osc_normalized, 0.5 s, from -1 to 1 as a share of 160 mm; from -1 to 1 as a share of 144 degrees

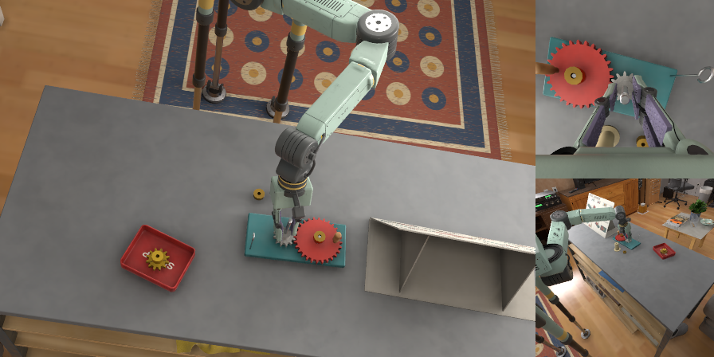R 778 242 57, 29 12 -95, 39 -92 0, 24. Base. Camera 1463 173 1461, -50 0 -87, -23 96 13

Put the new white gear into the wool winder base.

[0.001, 0.000, -0.007, 0.000, 0.000, 0.000, 0.38, 0.000, 0.000, 0.000]
